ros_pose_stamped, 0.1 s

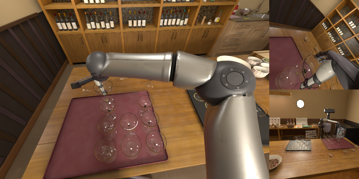R 447 206 1158, 0 0 -100, 84 54 0, 81, tips 9 -7 104, 18 87 103, 3 88 103, -12 87 101. Base. Camera 131 10 1498, 68 9 -72, 13 -99 0
pose: {position: {x: 0.4471, y: 0.2062, z: 1.1582}, orientation: {x: -0.480, y: -0.877, z: -0.002, w: 0.001}}
gripper: {position: 0.0806}
thumb: {thumb_x: 0.0095, thumb_y: -0.0066, thumb_z: 0.1039}
index: {index_x: 0.0182, index_y: 0.0871, index_z: 0.1034}
middle: {middle_x: 0.0031, middle_y: 0.0885, middle_z: 0.1031}
ring: {ring_x: -0.0117, ring_y: 0.0874, ring_z: 0.1015}
base: {forward: 0.0000, left: 0.0000, turn_left: 0.000}

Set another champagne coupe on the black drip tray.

pose: {position: {x: 0.4734, y: 0.1345, z: 1.1586}, orientation: {x: -0.569, y: -0.822, z: -0.002, w: 0.001}}
gripper: {position: 0.0668}
thumb: {thumb_x: 0.0088, thumb_y: 0.0046, thumb_z: 0.1058}
index: {index_x: 0.0176, index_y: 0.0832, index_z: 0.1043}
middle: {middle_x: 0.0034, middle_y: 0.0843, middle_z: 0.1028}
ring: {ring_x: -0.0109, ring_y: 0.0829, ring_z: 0.1024}
base: {forward: 0.0000, left: 0.0001, turn_left: 0.000}
